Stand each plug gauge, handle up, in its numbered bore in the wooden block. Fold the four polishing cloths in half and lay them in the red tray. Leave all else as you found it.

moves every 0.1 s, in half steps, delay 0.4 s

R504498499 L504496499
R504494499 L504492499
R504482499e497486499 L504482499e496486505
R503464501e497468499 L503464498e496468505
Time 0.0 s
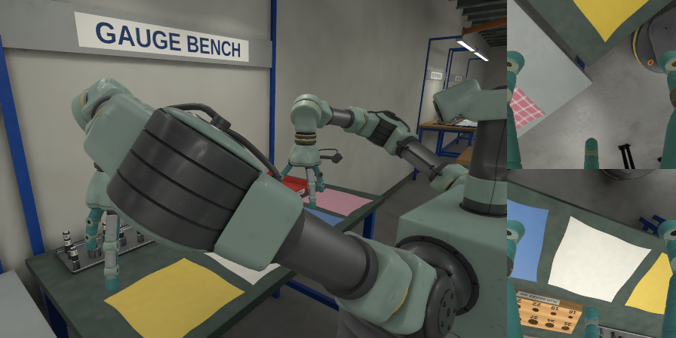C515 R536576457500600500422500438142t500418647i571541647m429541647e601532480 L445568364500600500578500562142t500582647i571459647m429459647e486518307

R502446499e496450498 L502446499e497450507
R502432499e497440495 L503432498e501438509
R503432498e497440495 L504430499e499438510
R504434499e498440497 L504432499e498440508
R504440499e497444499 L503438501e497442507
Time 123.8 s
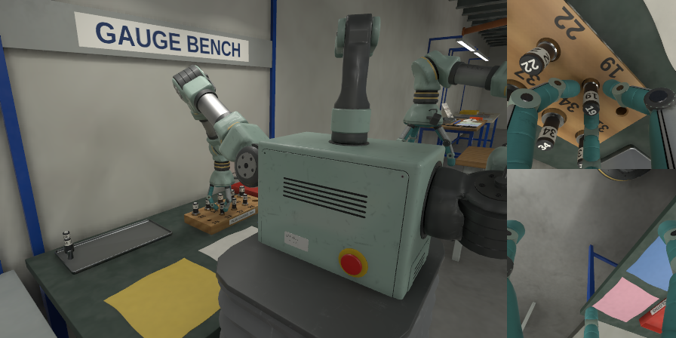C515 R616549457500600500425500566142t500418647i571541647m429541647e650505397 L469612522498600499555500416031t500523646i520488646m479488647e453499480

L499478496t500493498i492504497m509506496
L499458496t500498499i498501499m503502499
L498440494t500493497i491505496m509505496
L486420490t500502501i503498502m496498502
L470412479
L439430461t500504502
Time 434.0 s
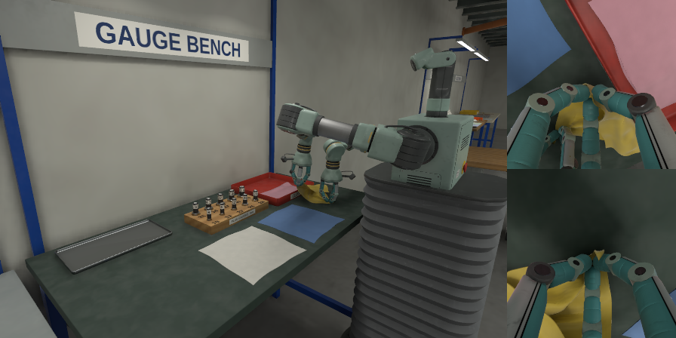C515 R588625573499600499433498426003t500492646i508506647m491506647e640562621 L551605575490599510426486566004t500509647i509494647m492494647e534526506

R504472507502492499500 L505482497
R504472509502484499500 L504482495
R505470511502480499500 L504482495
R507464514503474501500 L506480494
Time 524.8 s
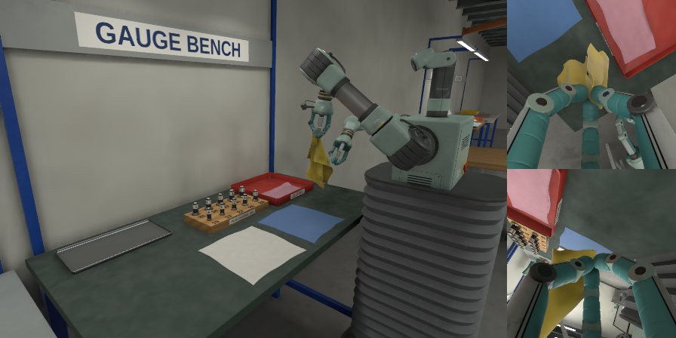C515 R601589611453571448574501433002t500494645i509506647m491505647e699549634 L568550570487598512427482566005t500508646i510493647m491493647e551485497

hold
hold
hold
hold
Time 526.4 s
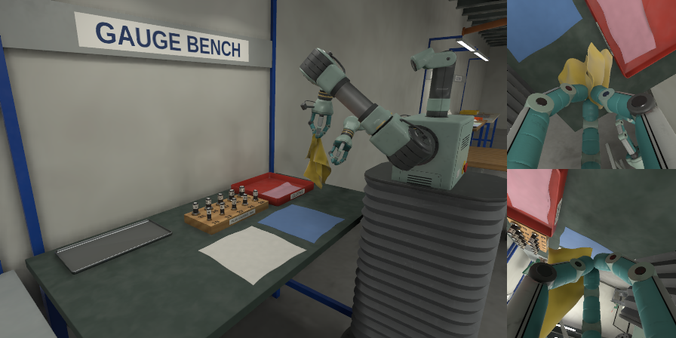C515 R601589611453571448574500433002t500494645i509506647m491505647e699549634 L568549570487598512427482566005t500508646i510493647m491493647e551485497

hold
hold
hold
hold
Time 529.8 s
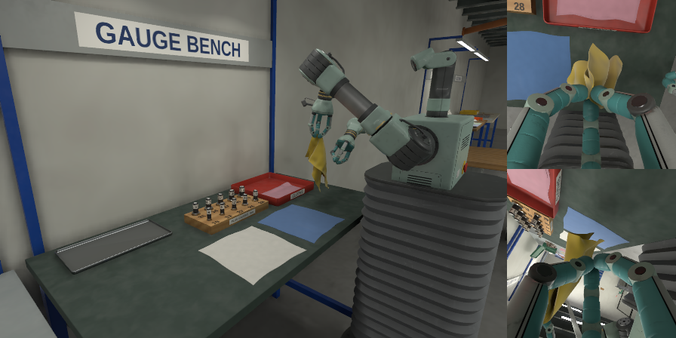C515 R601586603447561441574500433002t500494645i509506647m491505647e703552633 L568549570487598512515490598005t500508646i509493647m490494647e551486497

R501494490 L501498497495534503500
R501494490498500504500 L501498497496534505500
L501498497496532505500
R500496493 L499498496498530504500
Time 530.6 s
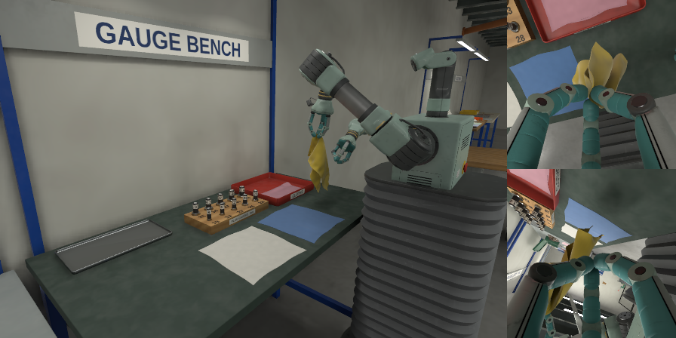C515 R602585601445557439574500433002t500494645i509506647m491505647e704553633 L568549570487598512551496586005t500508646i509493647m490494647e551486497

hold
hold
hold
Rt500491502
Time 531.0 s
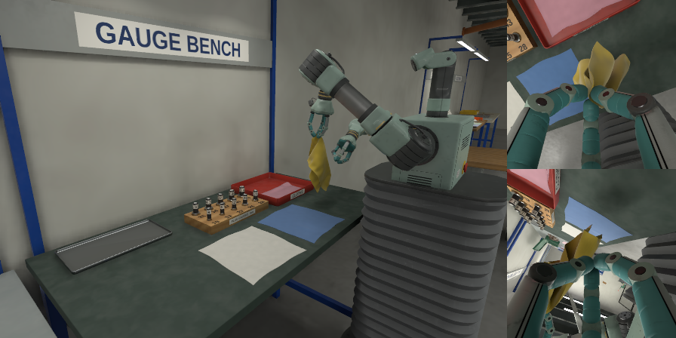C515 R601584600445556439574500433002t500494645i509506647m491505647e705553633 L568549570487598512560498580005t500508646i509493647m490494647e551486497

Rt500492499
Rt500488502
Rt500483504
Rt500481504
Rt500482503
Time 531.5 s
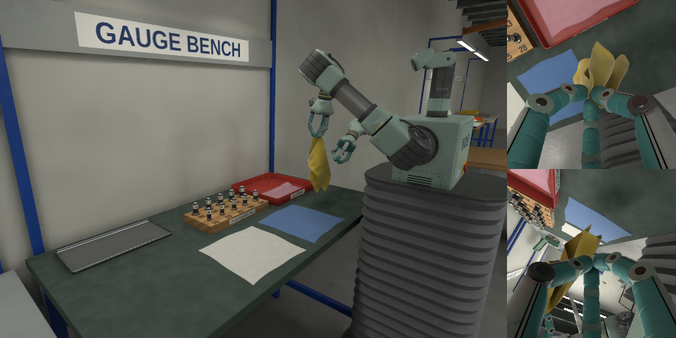C515 R602584600445556439574500433004t500490646i509505647m491505647e705553633 L568549570487598512560498580005t500508646i509493647m490494647e551486497

Rt500484501
Rt500484500
Rt500485499
Rt500485498
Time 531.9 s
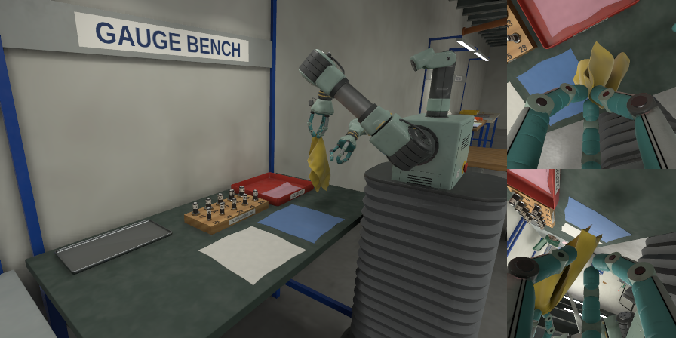C515 R602584600445556439574500433017t500470649i509505647m491505647e705553633 L568549570487598512560498580005t500508646i509493647m490494647e551486497

Rt500485497
Rt500488497
hold
hold
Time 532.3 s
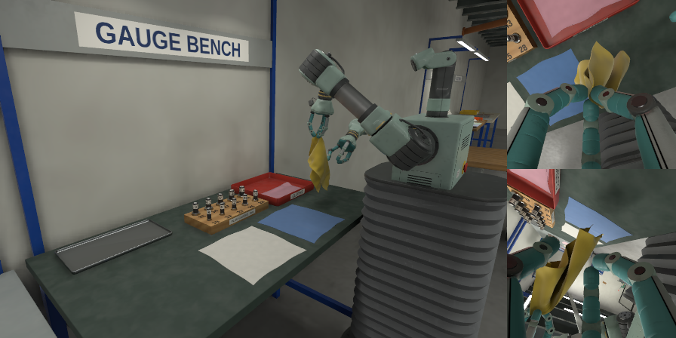C515 R602584600445556439574500433030t500451650i509505647m491505647e705553633 L568549570487598512560498580005t500508646i509493647m490494647e551486497

Rt500499500
hold
hold
hold
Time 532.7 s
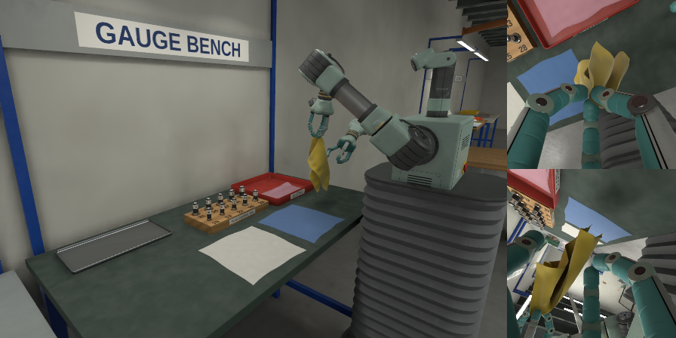C515 R602584600445556439574500433039t500437647i509505647m491505647e705553633 L568549570487598512560498580005t500508646i509493647m490494647e551486497

hold
hold
hold
hold
hold
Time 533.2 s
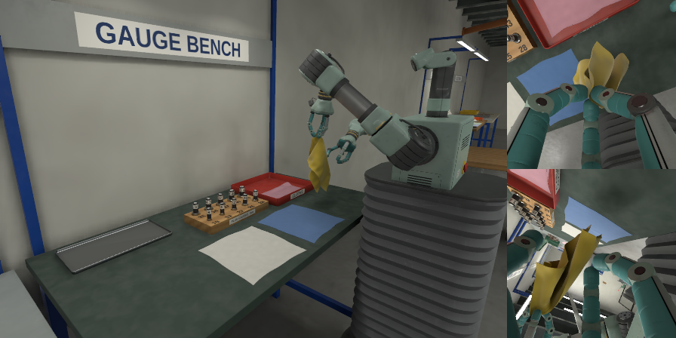C515 R602584600445556439574500433040t500436647i509505647m491505647e705553633 L568549570487598512560498580005t500508646i509493647m490494647e551486497

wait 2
R498498489498500501500
R492500481
R488504467495500503500
R481508457496500505500
R479510449494500506500
R478510448494500506500
R476512446494500506500
R476512446
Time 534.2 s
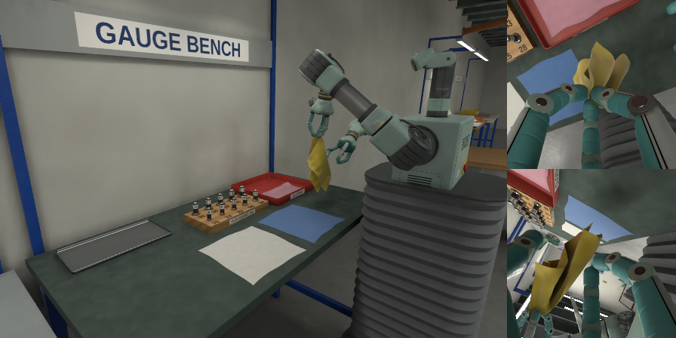C515 R601585598444555438574500433040t500436647i509505647m491505647e704554633 L568549570487598512560498580005t500508646i509493647m490494647e551486497

R476512446496500505500
R478510448496500505500e471512503
R480508456493500504500
R485504467
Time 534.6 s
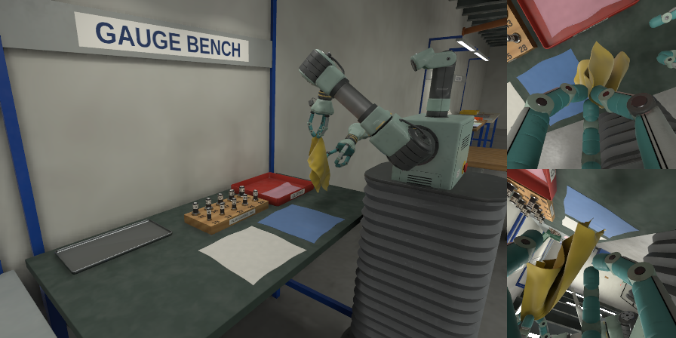C515 R597587591443552436574500433040t500436647i509505647m491505647e701557633 L568549570487598512560498580005t500508646i509493647m490494647e551486497

R492502477497500502500
hold
hold
hold
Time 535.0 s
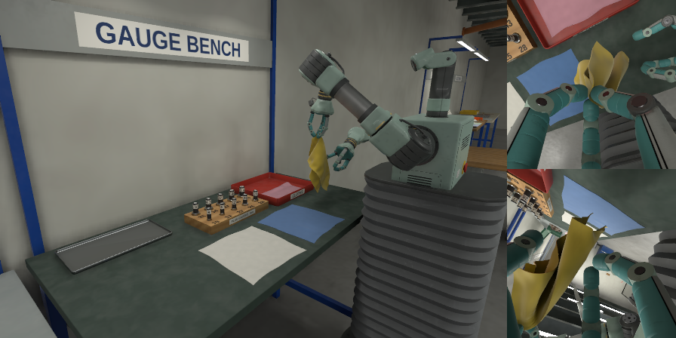C515 R593589583441548435574501433040t500436647i509505647m491505647e697559633 L568549570487598512560498580005t500508646i509493647m490494647e551486497

hold
hold
hold
R496500493
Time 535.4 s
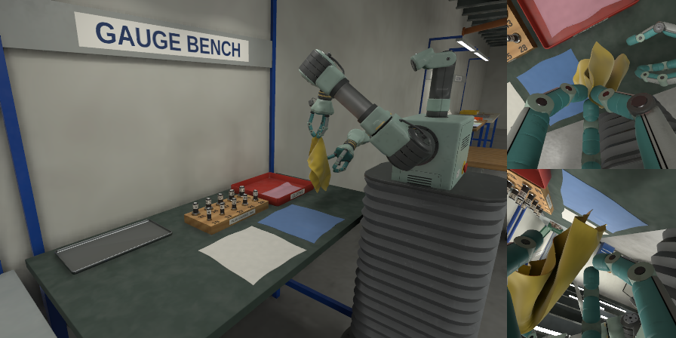C515 R592589580441547434574500433040t500436647i509505647m491505647e696560633 L568549570487598512560498580005t500508646i509493647m490494647e551486497

R492504488
R489508483
R486510478
R485510477
R485512477
R485512477
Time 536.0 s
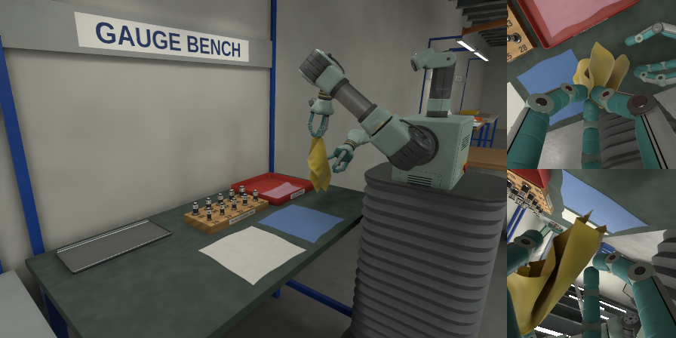C515 R592590580441547434574500433040t500436647i509505647m491505647e695560633 L568549570487598512560498580005t500508646i509493647m490494647e551486497

R485512477
R486510478
R488508482
R493504486
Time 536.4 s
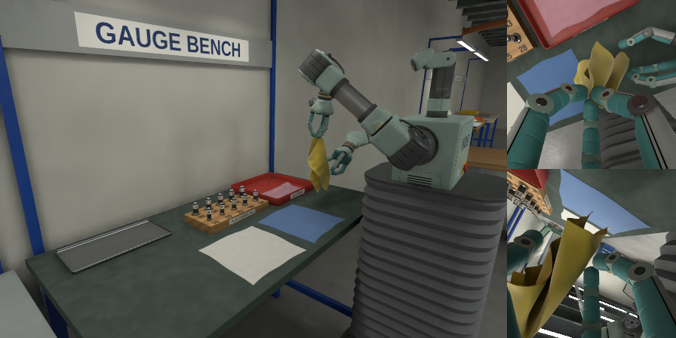C515 R589592576441547434574500433040t500436647i509505647m491505647e692561633 L568549570487598512560498580005t500508646i509493647m490494647e551486497

hold
hold
hold
hold
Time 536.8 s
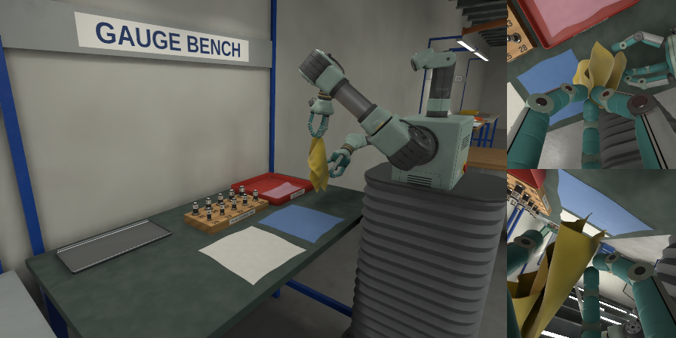C515 R587594574441547434574500433040t500436647i509505647m491505647e689562633 L568549570487598512560498580005t500508646i509493647m490494647e551486497

hold
hold
hold
hold
hold
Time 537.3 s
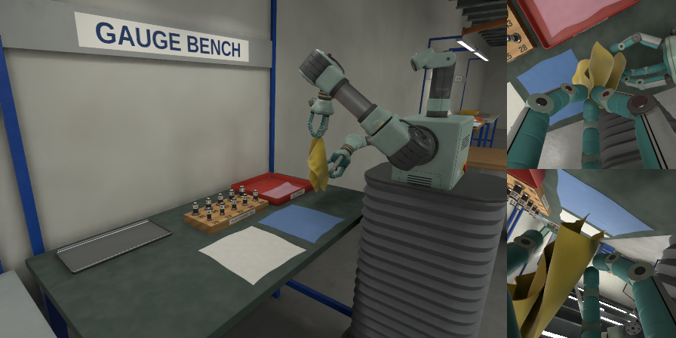C515 R586594573441547434574500433040t500436647i509505647m491505647e688563633 L568549570487598512560498580005t500508646i509493647m490494647e551486497

hold
hold
hold
hold
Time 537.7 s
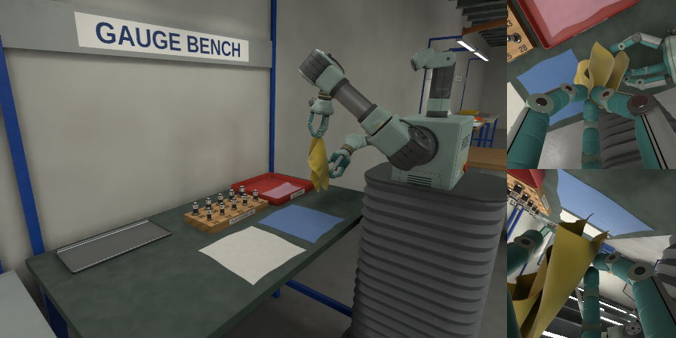C515 R586594573441547434574500433040t500436647i509505647m491505647e688563633 L568549570487598512560498580005t500508646i509493647m490494647e551486497

hold
hold
Rt500515500
Rt500523500
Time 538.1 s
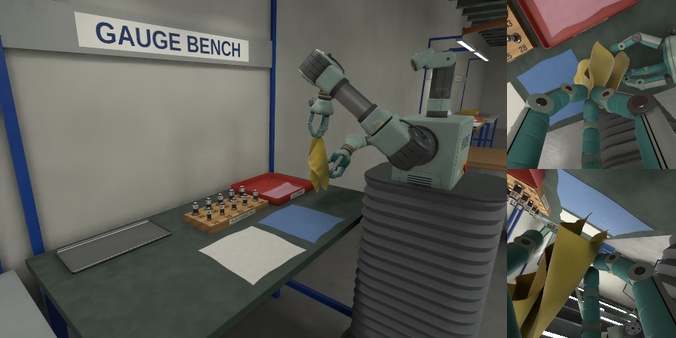C515 R586594573441547434574500433040t500436647i509505647m491505647e688563633 L568549570487598512560498580005t500508646i509493647m490494647e551486497

Rt500522500
Rt500518500
Rt500511500
hold
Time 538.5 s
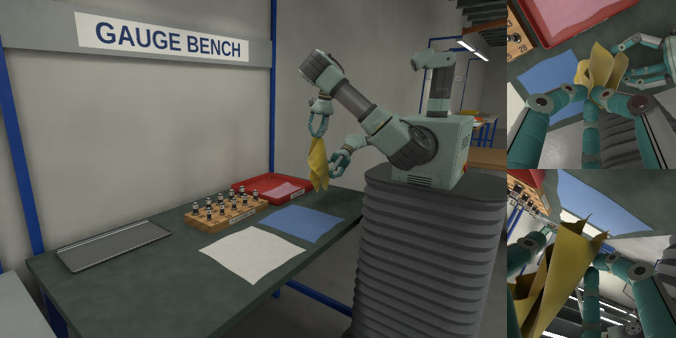C515 R586594573441547434574500433034t500444647i509505647m491505647e688563633 L568549570487598512560498580005t500508646i509493647m490494647e551486497

hold
hold
hold
hold
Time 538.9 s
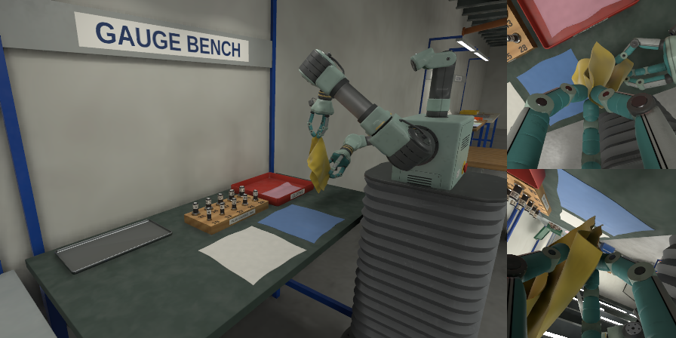C515 R586594573441547434574500433019t500467647i509505647m491505647e688563633 L568549570487598512560498580005t500508646i509493647m490494647e551486497

hold
hold
hold
hold
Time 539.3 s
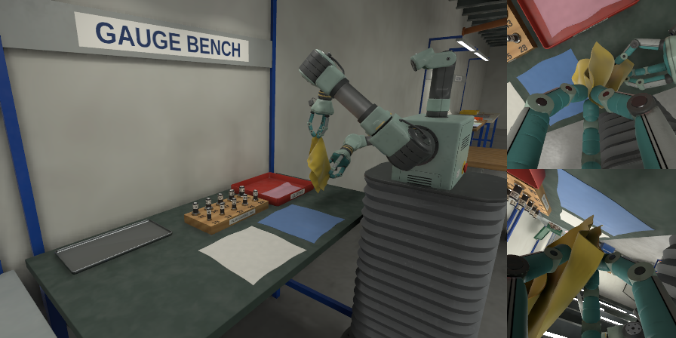C515 R586594573441547434574500433019t500468647i509505647m491505647e688563633 L568549570487598512560498580005t500508646i509493647m490494647e551486497

hold
Rt500512501
Rt500509502
Rt500510501
Rt500513498
Rt500515497
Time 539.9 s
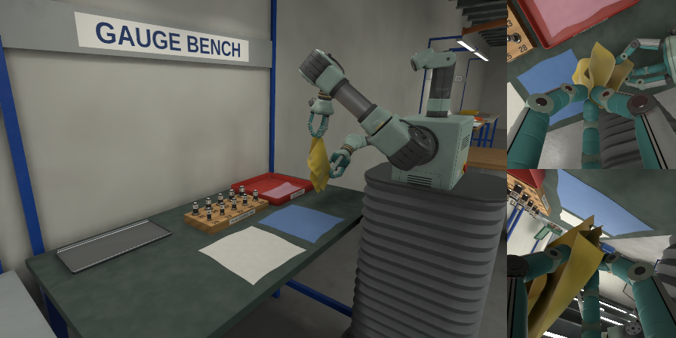C515 R586594573441547434574500433019t500468647i509505647m491505647e688563633 L568549570487598512560498580005t500508646i509493647m490494647e551486497

Rt500515496
Rt500511497
hold
hold
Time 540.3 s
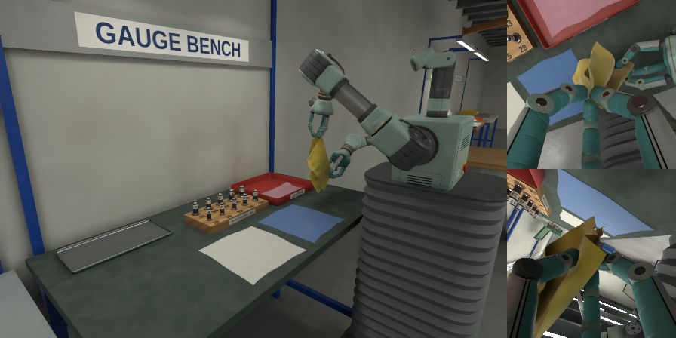C515 R586594573441547434574500433010t500481648i509505647m491505647e688563633 L568549570487598512560498580005t500508646i509493647m490494647e551486497

hold
hold
hold
hold
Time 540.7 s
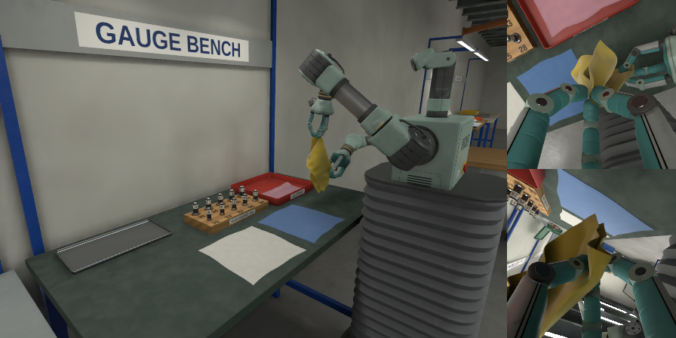C515 R586594573441547434574500433003t500492646i508507647m491506647e688563633 L568549570487598512560498580005t500508646i509493647m490494647e551486497

hold
hold
hold
hold
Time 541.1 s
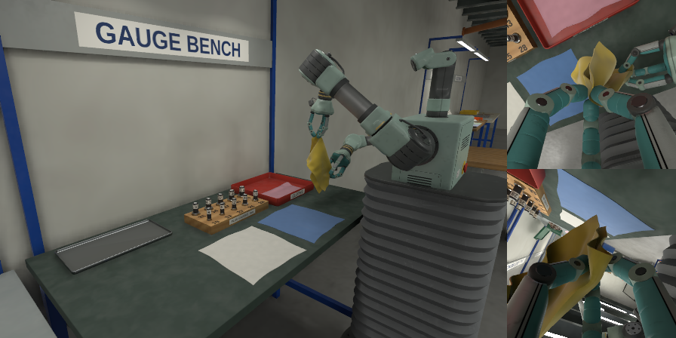C515 R586594573441547434574500433004t500493646i508507647m491507647e688563633 L568549570487598512560498580005t500508646i509493647m490494647e551486497

hold
hold
hold
hold
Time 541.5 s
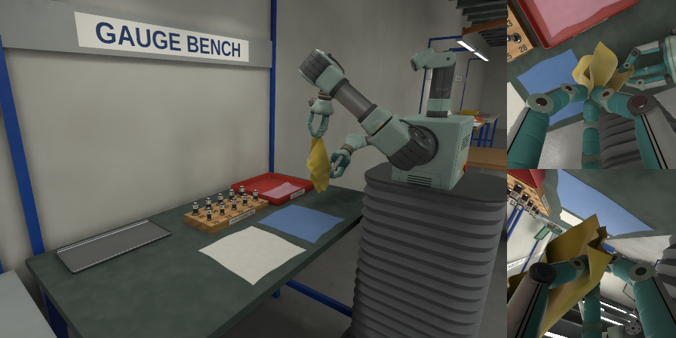C515 R586594573441547434574500433004t500493646i508507647m491507647e688563633 L568549570487598512560498580005t500508646i509493647m490494647e551486497

hold
hold
hold
R501498497502500499500
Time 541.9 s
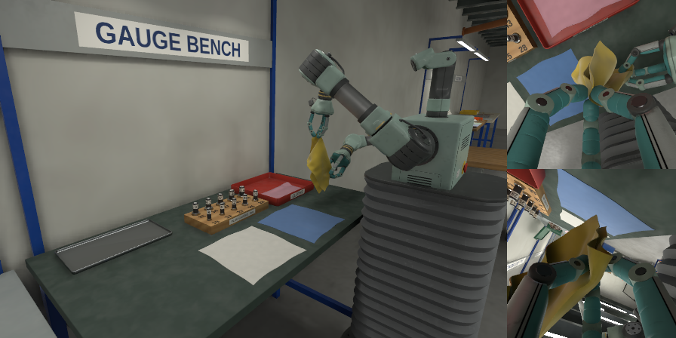C515 R586594573441547434574500433004t500493646i508507647m491507647e688563633 L568549570487598512560498580005t500508646i509493647m490494647e551486497

L499498496500498500500
R502498499505500497500 L498500494500494500500
R502498499507500496500 L497502492502490499500
R501496502508500495500 L496504491502486499500
R502496503510502493500 L493506490501484497500
R503498505512502490500 L491508487501480497500
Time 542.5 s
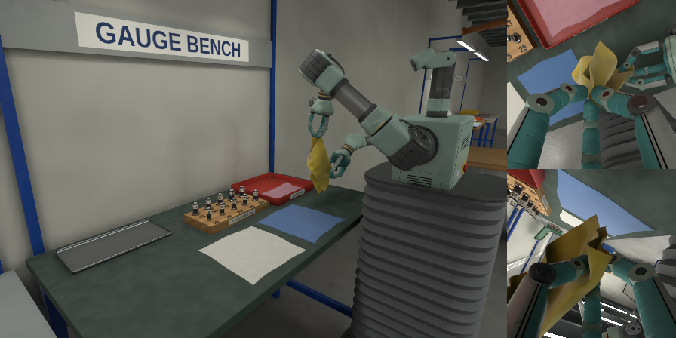C515 R586594573441547435574500433004t500493646i508507647m491507647e688562633 L568549570487598512560498580005t500508646i509493647m490494647e551486497

R504496507514500488500 L490512485502476496500
R505496508516500487500 L489514483502472496500
R505496508517500486500 L489516483502470496500
R507494510519502485500 L488518482502468496500e491506494
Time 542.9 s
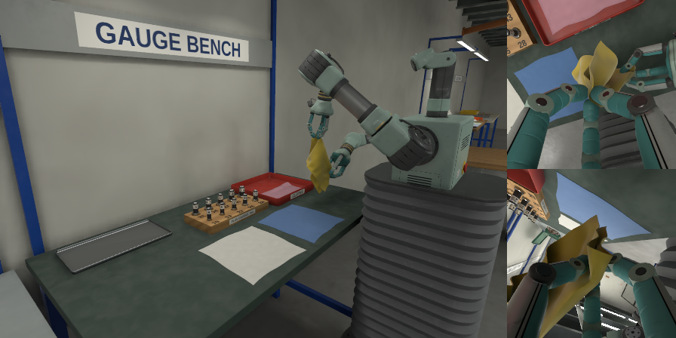C515 R587595574442551436574501433004t500493646i508507647m491507647e687560634 L568550569487598512555498584005t500508646i509493647m490494647e550486496

R506492513521502484500 L485520481502464496500
R507492514524502482500 L484522479502462496500
R507490514524500482500 L485526477501460494500
R507490514526500481500 L485528477503458493500
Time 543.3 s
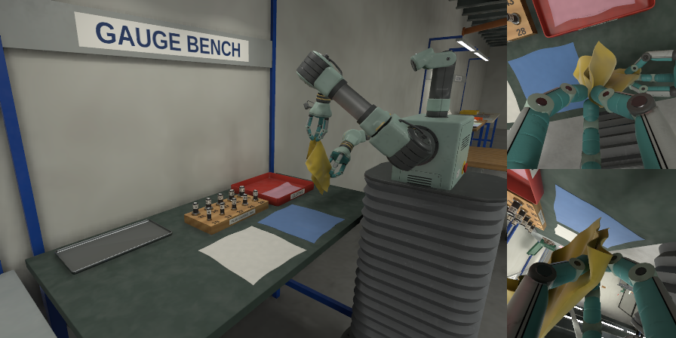C515 R587595576445559440574501433004t500493646i508507647m491507647e685555635 L566552567487599511544496590005t500508646i510493647m490494647e548488495

R505486516525502479500 L485532477503456493500
R505486516526502478500 L485534477503456493500
R504484517526502478500 L484536475503456493500
R505484516527500480500 L485536477504456495500
